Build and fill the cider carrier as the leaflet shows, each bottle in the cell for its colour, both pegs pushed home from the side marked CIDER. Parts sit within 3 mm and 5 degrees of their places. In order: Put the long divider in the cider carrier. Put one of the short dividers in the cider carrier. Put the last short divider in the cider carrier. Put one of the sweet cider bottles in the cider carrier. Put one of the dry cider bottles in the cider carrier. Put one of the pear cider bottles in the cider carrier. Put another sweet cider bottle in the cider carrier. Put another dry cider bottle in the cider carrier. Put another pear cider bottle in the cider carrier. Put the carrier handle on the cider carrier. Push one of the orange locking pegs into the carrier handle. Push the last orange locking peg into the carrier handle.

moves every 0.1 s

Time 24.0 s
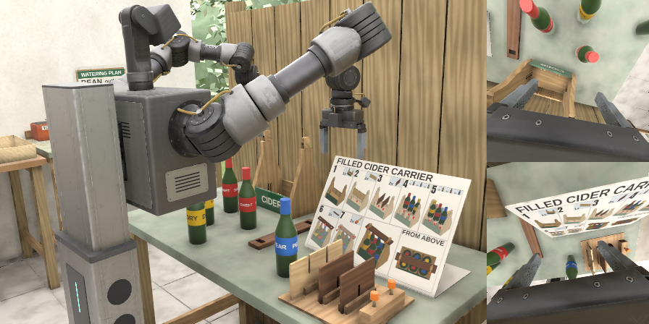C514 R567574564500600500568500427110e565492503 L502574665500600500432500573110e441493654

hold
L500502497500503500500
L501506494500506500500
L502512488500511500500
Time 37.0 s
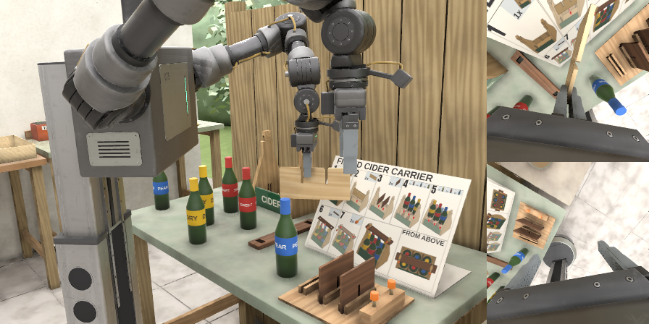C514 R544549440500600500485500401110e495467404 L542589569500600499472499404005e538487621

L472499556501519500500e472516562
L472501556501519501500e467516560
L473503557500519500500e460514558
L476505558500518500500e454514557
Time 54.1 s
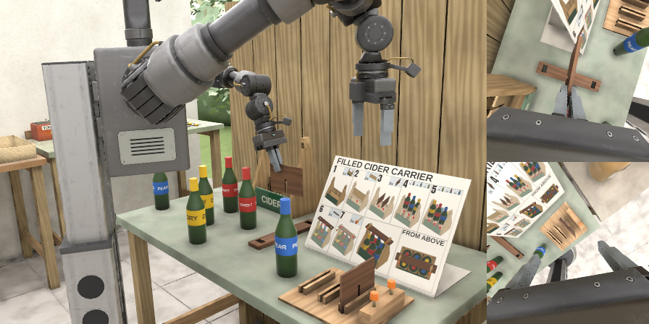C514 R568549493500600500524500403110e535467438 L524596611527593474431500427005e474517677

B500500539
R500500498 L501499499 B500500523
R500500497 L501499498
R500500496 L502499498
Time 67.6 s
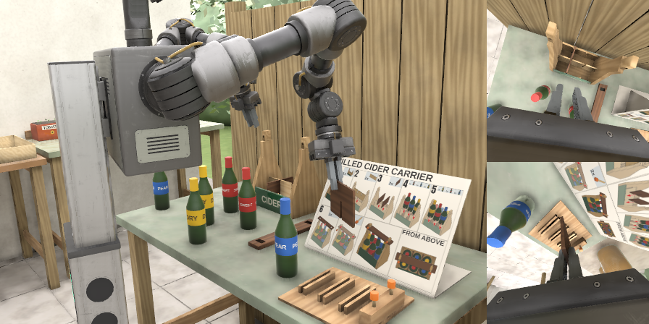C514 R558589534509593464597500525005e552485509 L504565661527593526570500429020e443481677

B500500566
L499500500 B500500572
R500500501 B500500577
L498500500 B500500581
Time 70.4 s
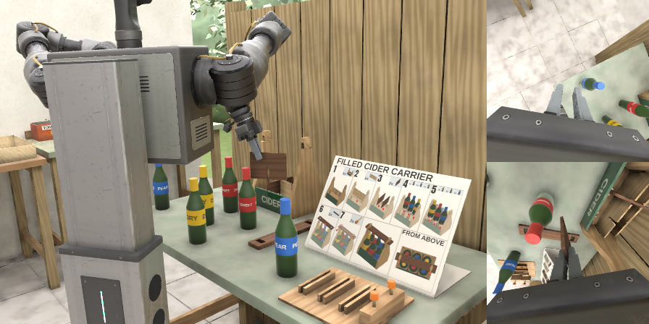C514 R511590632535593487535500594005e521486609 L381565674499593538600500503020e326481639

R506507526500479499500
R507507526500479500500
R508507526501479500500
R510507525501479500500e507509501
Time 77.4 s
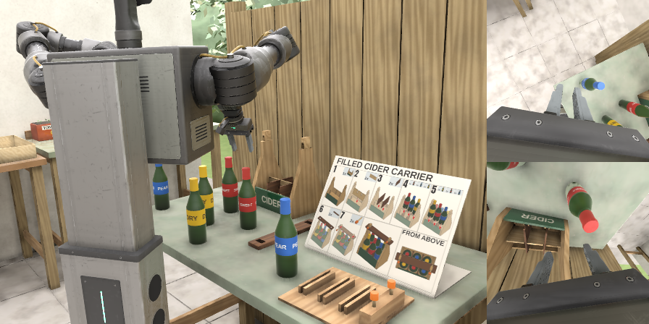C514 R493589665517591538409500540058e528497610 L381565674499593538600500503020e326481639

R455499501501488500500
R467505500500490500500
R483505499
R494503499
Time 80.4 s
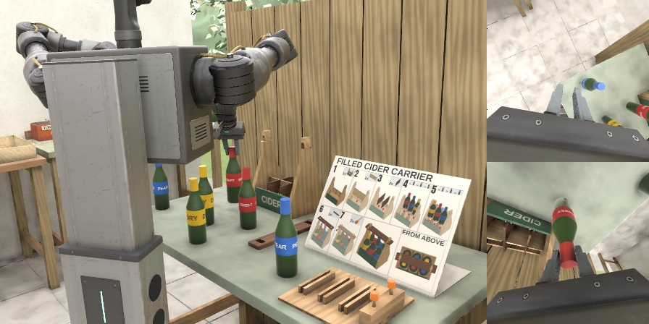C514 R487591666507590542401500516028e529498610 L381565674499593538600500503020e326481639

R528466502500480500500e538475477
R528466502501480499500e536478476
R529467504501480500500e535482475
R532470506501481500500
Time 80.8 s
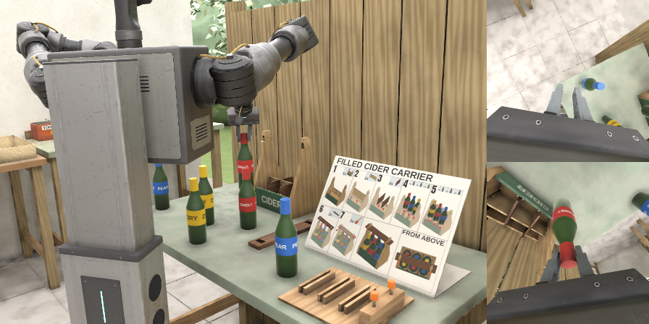C514 R498579667496591542401500490028e543489600 L381565674499593538600500503020e326481639

R538477513500481500500
R542484520501481500500
R545491528501481500500
R544496532501482500500
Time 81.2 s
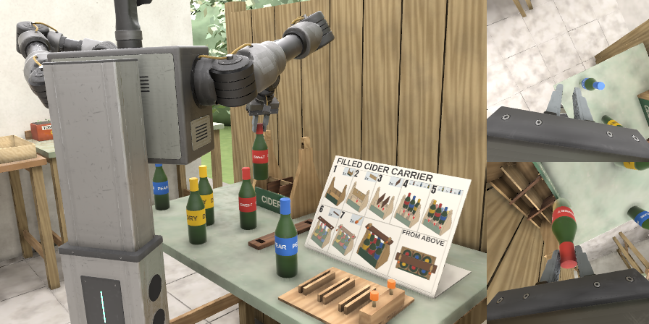C514 R511572672486591540405499468028e552489593 L381565674499593538600500503020e326481639

R543499533501482499500
R540499533501483499500
R533499529501485499500
R525499523501489499500
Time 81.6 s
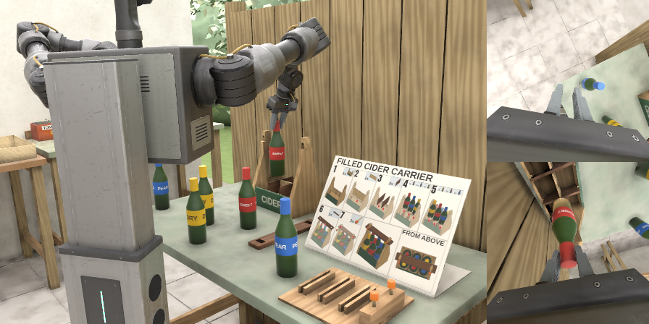C514 R528573684476591535415499447028e548493598 L381565674499593538600500503020e326481639

R515499513501494499500
hold
hold
R500497498501500500500
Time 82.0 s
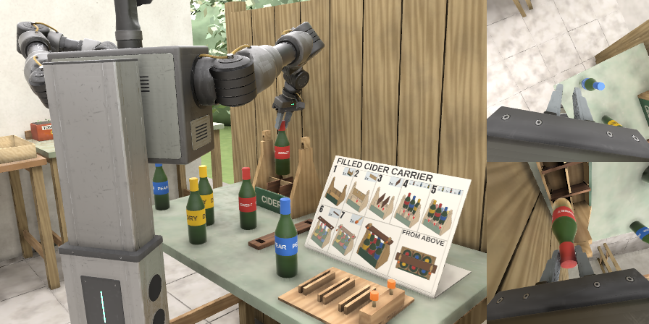C514 R533573689474591534420500440028e545495601 L381565675499593538600500503020e326481639

hold
hold
hold
hold
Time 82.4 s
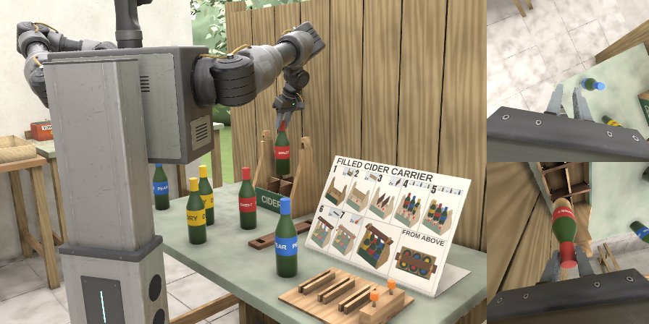C514 R533573688474590534420500440028e546495600 L381565674499593538600500503020e326481639

hold
R499497499
R499497499
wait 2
R497501503
R494504506499500500500
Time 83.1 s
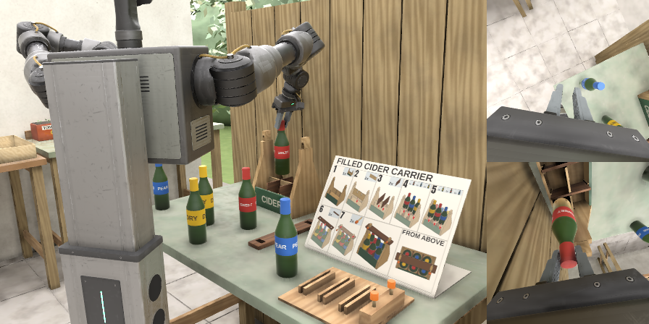C514 R533573689474590534420500440028e545495601 L381565674499593538600500503020e326481639

R494508505
R497509503
R500510500
R501510498
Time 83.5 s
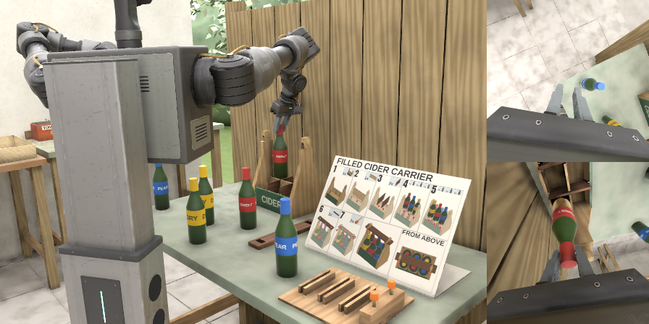C514 R531578690474591533420499440028e543499603 L381565675499593538600500503020e326481639

R501514498
R500520499
R499525500
R500525500
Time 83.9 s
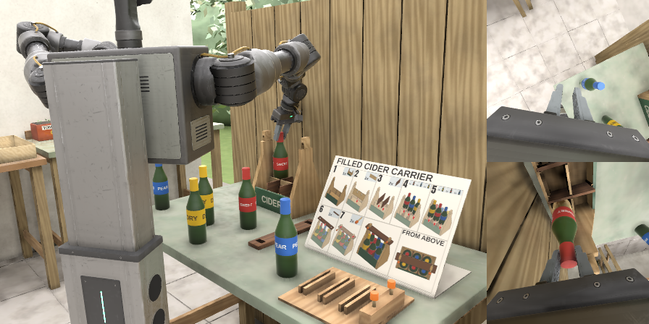C514 R531586690474591533420499440028e543504604 L381565674499593538600500503020e326481639

R500526499
R500525498
R500524498
R500521499
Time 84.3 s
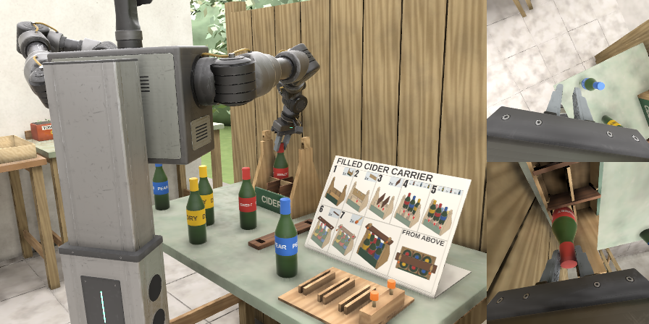C514 R531597690474591534420499440028e542511605 L381565674499593538600500503020e326481639

R500516499
R500510499
R499503499
hold
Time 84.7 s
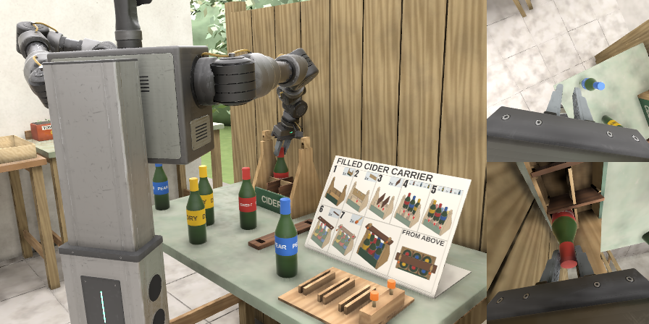C514 R531600690475591534420500440028e542514606 L381565674499593538600500503020e326481639

R500501499
hold
hold
R500499500
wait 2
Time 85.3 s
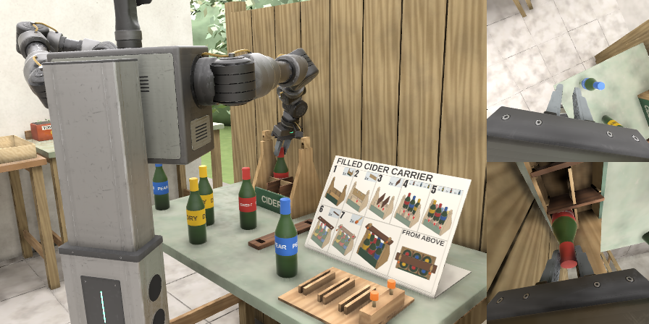C514 R531600690474591534420499440028e542514605 L381565674499593538600500503020e326481639

hold
R500500500500500500514
hold
hold
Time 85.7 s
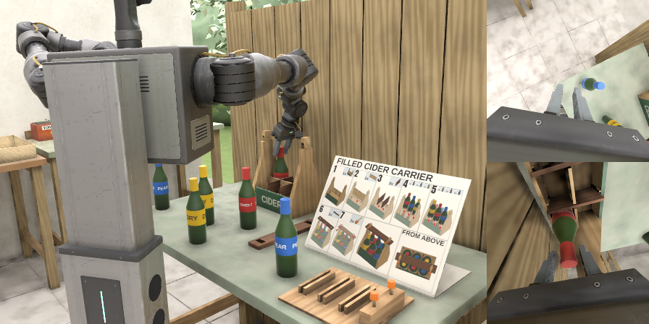C514 R531600690474591534420499440042e541514606 L381565674499593538600500503020e326481639

hold
R500496499
R500486499
R498475497500501500500
R493469491499505499500
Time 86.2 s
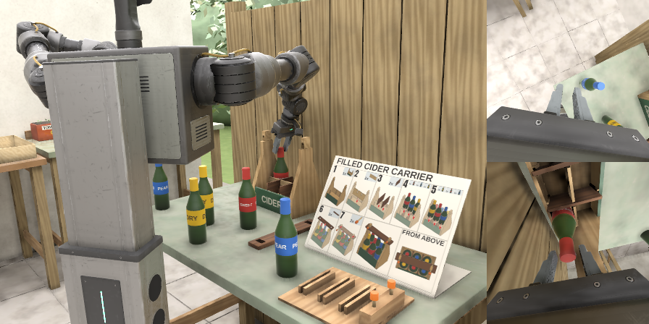C514 R531596690474591534420499440042e543511605 L381565674499593538600500503020e326481639

R487472481498510498500
R479483472497515498500
R475494464496517498500
R473499461495519498500
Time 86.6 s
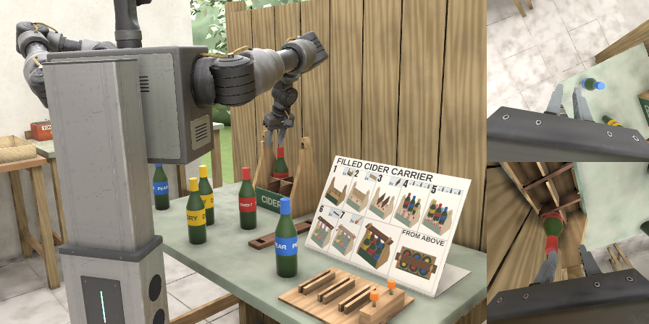C514 R524589681482592534411500455042e549502599 L381565674499593538600500503020e326481639

R473500461495520498503
R473500462495520498500
R472501461494519499505
R472500461494519499500e491491504
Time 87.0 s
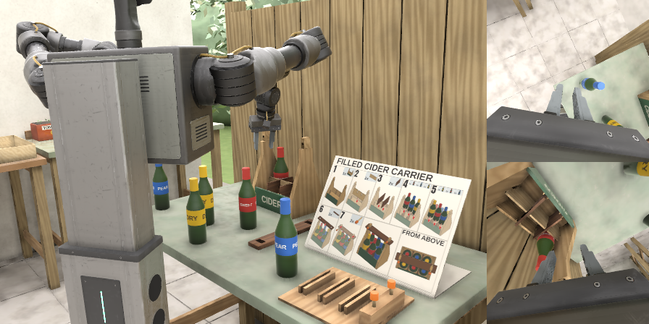C514 R513588666493595532402500480047e551498598 L381565674499593538600500503020e326481639

R471501460494520499500e487491507
R472501461495520499500e484493509
R471501460494520500505e484494509
R471501460494520501500e481495510
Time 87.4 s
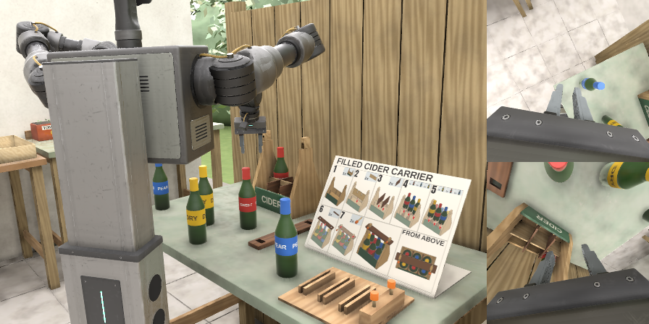C514 R502589652502596526400500506052e546496600 L381565674499593538600500503020e326481639

R471500460494520501500
R471500460494520501500
R471500460494520501504
R471501460494520502500e475496511
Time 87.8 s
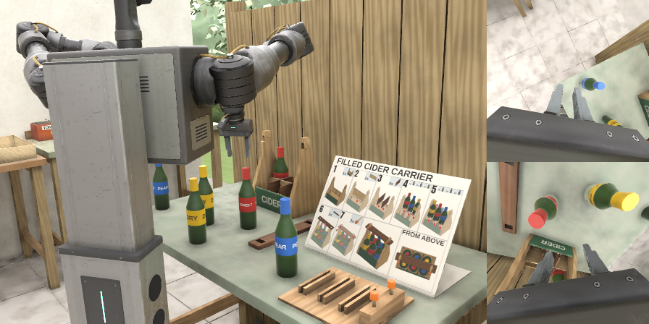C514 R491589637506598518405500532056e538494605 L381565674499593538600500503020e326481639

R471501460495520502500e473492510
R471501460495520502500e473494510
R470501459495520502500e473498510
R470501459495520503500e472494508
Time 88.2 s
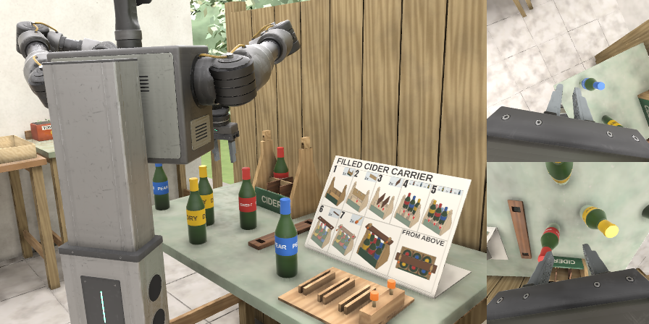C514 R479589622507599511417500556056e528492609 L381565674499593538600500503020e326481639

R470501460495520503500e469487506
R471500461496520504500e470490505
R470500460496520504500e472498506
R470501460496520504500e474504507
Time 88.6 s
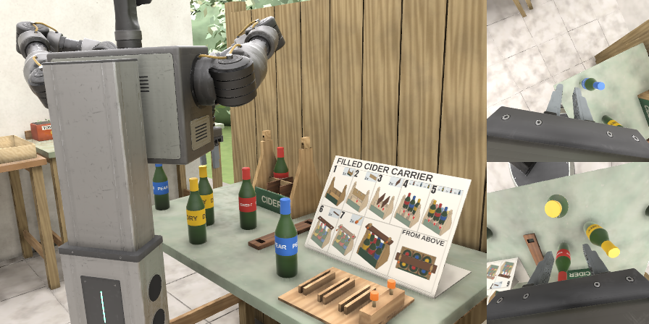C514 R467589607504600505434499575056e516489612 L381565674499593538600500503020e326481639

R472502463496519504500e473505506
R475502470497516504500
R482502479498511503500
R490501488
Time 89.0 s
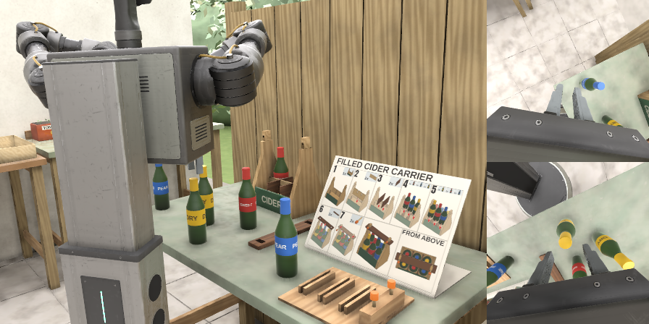C514 R458590596501600501450500587056e507491614 L381565674499593538600500503020e326481639

R497500496499502500500
hold
hold
hold
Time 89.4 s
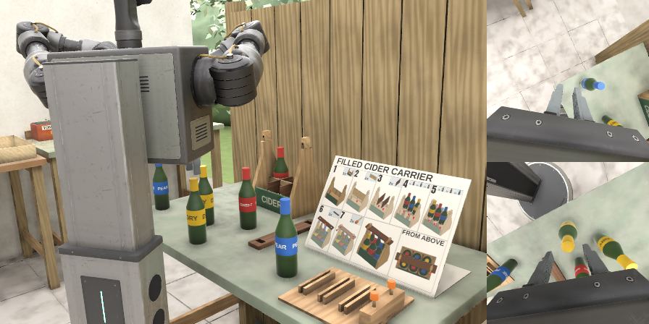C514 R457590594500600500453500588056e506491614 L381565674499593538600500503020e326481639

hold
hold
R501501500
hold
hold
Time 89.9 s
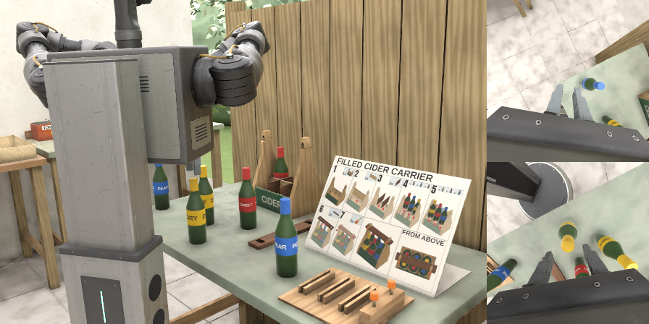C514 R457590594500600500453500588056e506491614 L381565674499593538600500503020e326481639

hold
R499507499
R498514499501500501500
R498521499
R499522500
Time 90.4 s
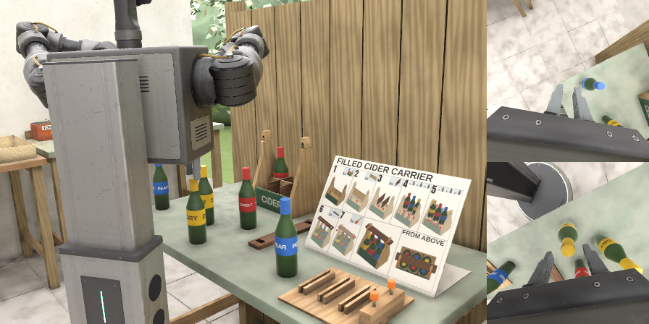C514 R456593594500600500453500588056e506496615 L381565674499593538600500503020e326481639

R500522500
R500519500
R500512500
hold
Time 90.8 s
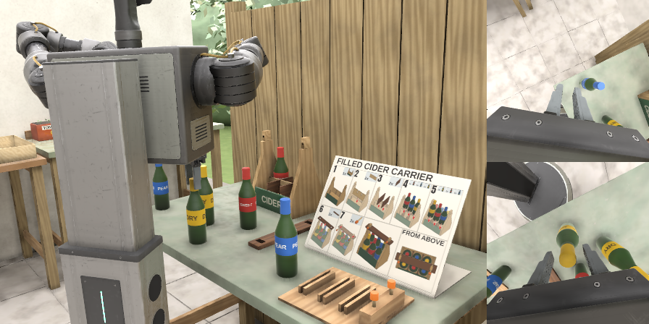C514 R456602594499600500453499588056e505503617 L381565674499593538600500503020e326481639

hold
R500500500500500500460
R500500500500500500460
R500500500500500500460
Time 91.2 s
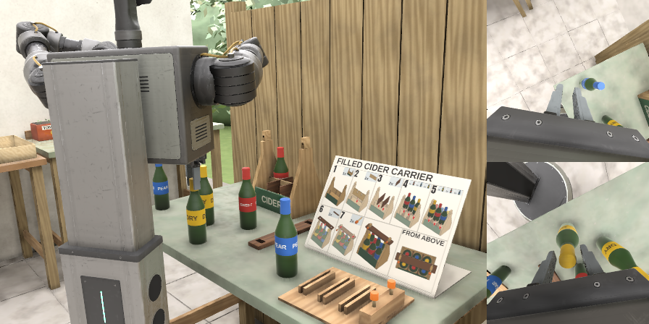C514 R456602594499600500453499588039e505503617 L381565674499593538600500503020e326481639

R501499500500500500461
hold
hold
R500499499
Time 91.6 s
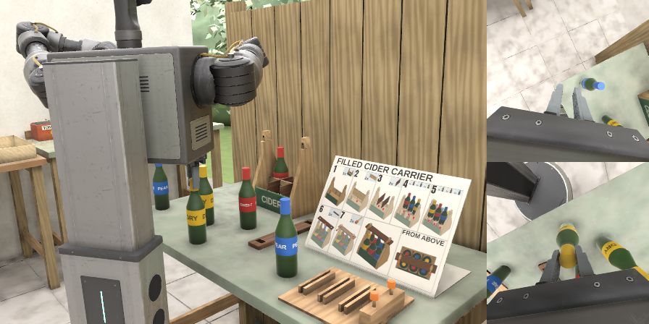C514 R456602594499600500453499588028e505503617 L381565674499593538600500503020e326481639

hold
hold
hold
hold
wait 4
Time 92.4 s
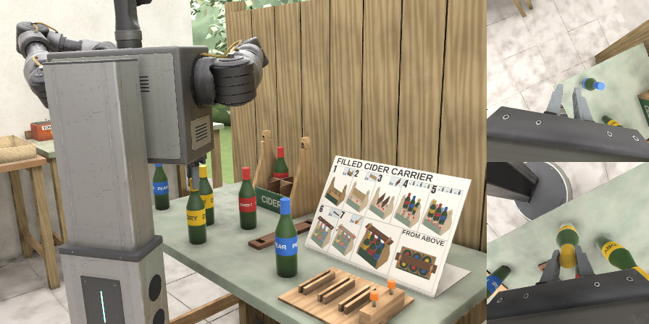C514 R456602594499600501453499588028e505503617 L381565674499593538600500503020e326481639

R501488501500501500500
R503477503500503500500
R509468512500510500500
R515466520500516500500
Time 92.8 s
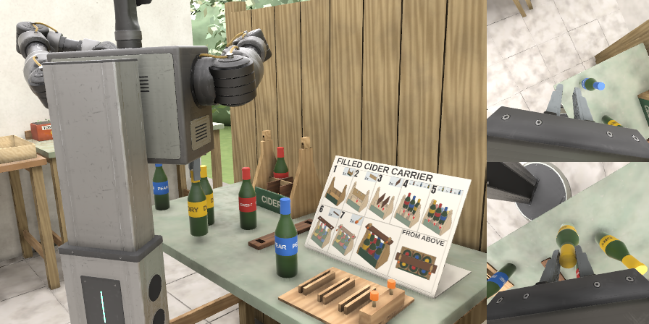C514 R458594597500600500460500592028e508497615 L381565674499593538600500503020e326481639

R520466526501520500500e532468486
R522467527501521500500e532468484
R521468527501521500500
R520468528500521500500
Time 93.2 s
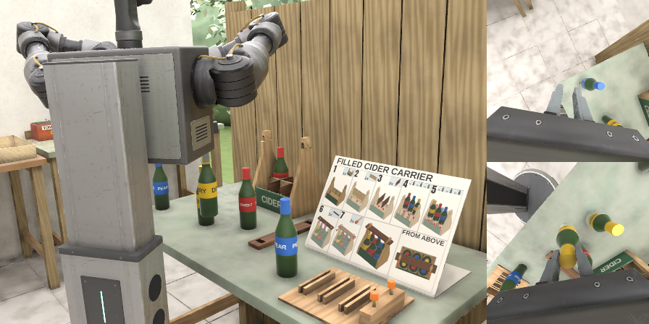C514 R467582607500600500487500599028e520486609 L381565674499593538600500503020e326481639

R520469529501521500500
R521469530501522500500
R520471531501522500500
R519472532501521500500
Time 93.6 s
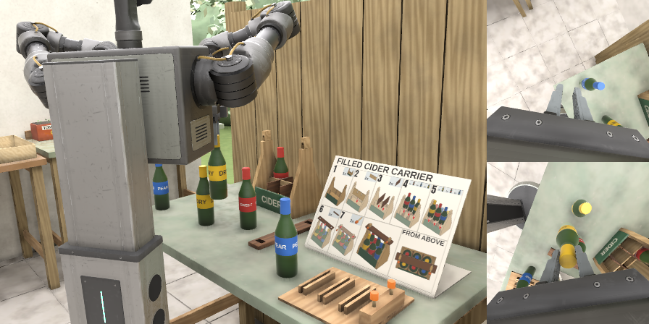C514 R475571618500600500516500599028e529479603 L381565674499593538600500503020e326481639

R519476535501521500500
R520479538501521500500e508491492
R524485539501522500500e508495494
R529490537501521500500e508496495
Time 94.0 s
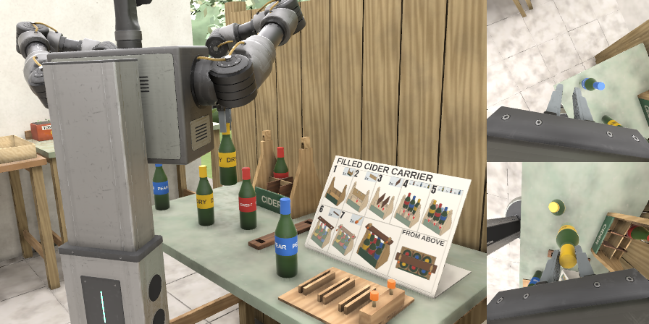C514 R484564632500600500543500590028e533476600 L381565674499593538600500503020e326481639

R536496532501521500500e509494493
R542499529500521500500e511496492
R546502526500522500500e514502493
R548503524500521500500e516508495
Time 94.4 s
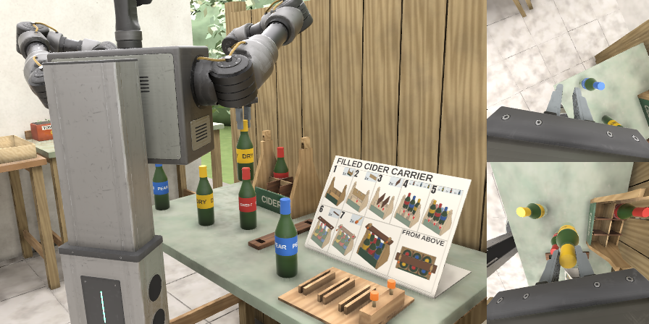C514 R500565643500600500566500575028e537475598 L381565674499593538600500503020e326481639

R549505523501521500500e517510496
R550506522501521499500e515511497
R551506522500521499500e511511499
R551506522500521500500e509512500
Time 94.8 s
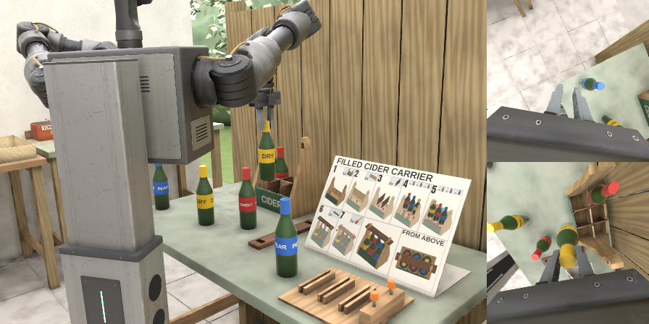C514 R520568651500600500584500554028e543480596 L381565674499593538600500503020e326481639

R550506522500521500500e507513501
R551507521501522499500e504514504
R550506521501521499500e499514507
R549506520500521500500e495517510
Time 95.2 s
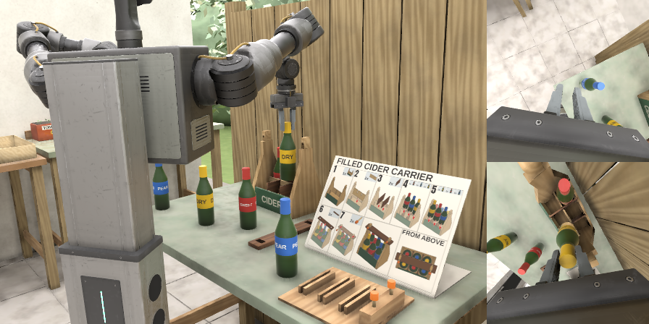C514 R539571659500600500596500528028e544485598 L381565674499593538600500503020e326481639

R543504518500518500500e490516512
R533503514500514499500
R518501509
R506499503501503499500
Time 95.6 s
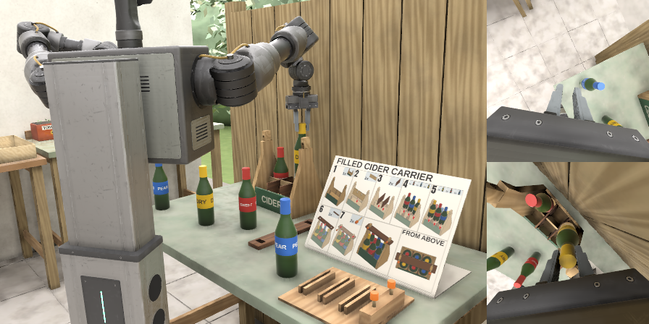C514 R551573664500600500599500512028e541491602 L381565675499593538600500503020e326481639

hold
R499497498
hold
hold
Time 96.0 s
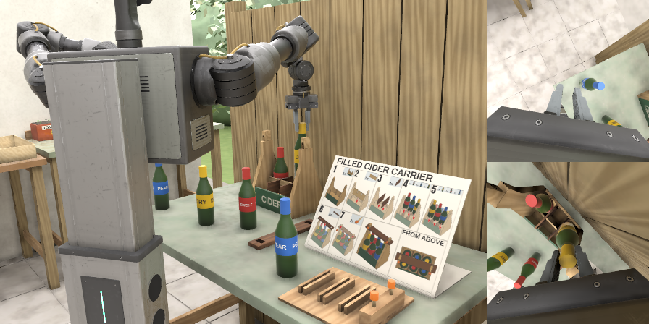C514 R551573663501600501599499512028e541491602 L381565674499593538600500503020e326481639

R504501496
R507504492
R507507491
R503508495499500500500
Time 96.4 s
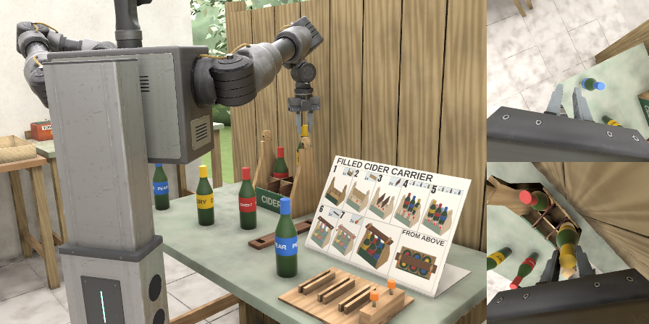C514 R553575661501600501599499511028e545492600 L381565674499593538600500503020e326481639

R500509498
R499511500
R499515500
R500520499
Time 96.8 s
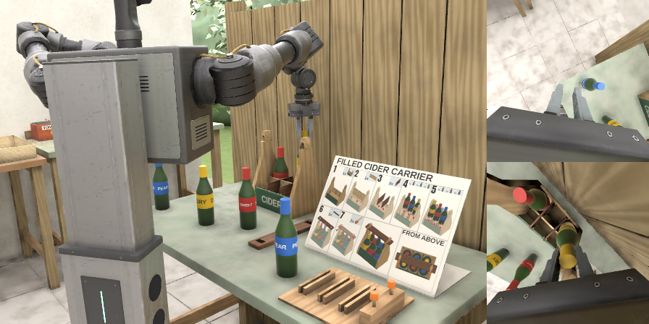C514 R553581662501600500599499511028e545495601 L381565675499593538600500503020e326481639

R500524499
R500525499
R499526500
R499525500
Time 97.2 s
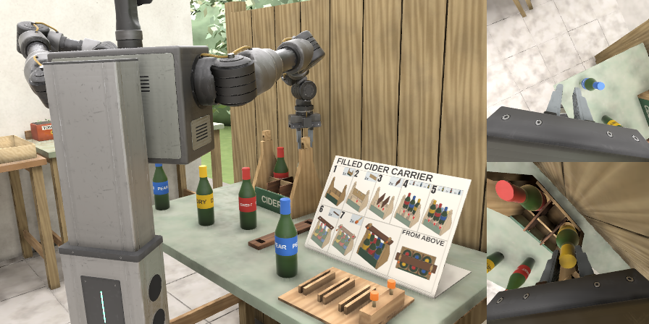C514 R553592661501600500599499511028e546502602 L381565674499593538600500503020e326481639

R499524499
R500521499
R500516499
R500510499
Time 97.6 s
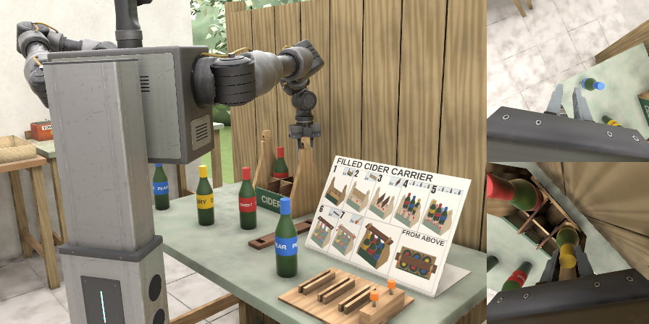C514 R553600661501600500599499511028e545508603 L381565674499593538600500503020e326481639

R499503500
R499500499
hold
hold
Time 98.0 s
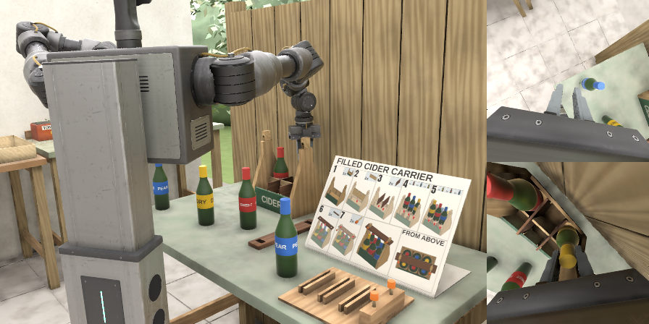C514 R553600661501600500599499511028e545509603 L381565674499593538600500503020e326481639

hold
R500498500500500500500
hold
hold
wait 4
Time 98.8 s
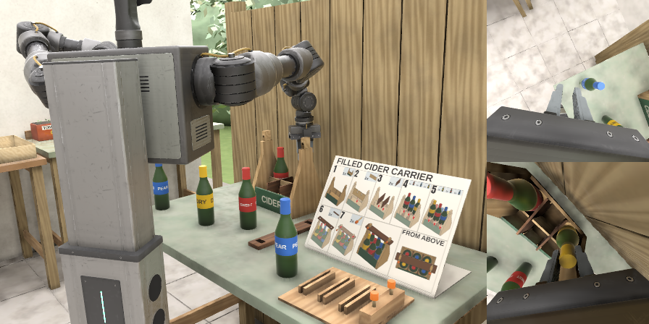C514 R553600661501600500599499511028e545509603 L381565674499593538600500503020e326481639

hold
R500499499500500500514 L507505501
R500498499 L516512504501501500513
R500489499 L527521507501502500500
R500479499 L535527510502502500532
